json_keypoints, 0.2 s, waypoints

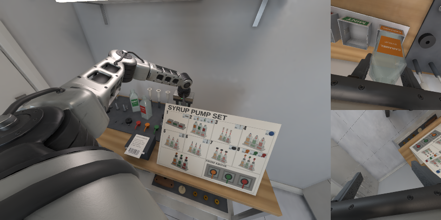R 371 -283 432, 0 0 -100, 0 100 0, 110. L 576 367 116, 26 11 -96, -41 91 -1, 59. Base. Head 44 40. Camera 101 60 547, 55 54 -64, 70 -71 0
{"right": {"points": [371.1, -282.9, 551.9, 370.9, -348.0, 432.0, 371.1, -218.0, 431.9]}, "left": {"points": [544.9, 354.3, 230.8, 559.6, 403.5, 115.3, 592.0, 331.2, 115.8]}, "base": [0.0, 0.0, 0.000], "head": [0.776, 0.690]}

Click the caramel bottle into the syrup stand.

{"right": {"points": [370.5, -283.4, 552.2, 370.5, -348.4, 432.3, 370.6, -218.4, 432.2]}, "left": {"points": [544.9, 353.0, 233.8, 561.6, 398.3, 118.7, 589.4, 334.9, 118.6]}, "head": [0.773, 0.690]}
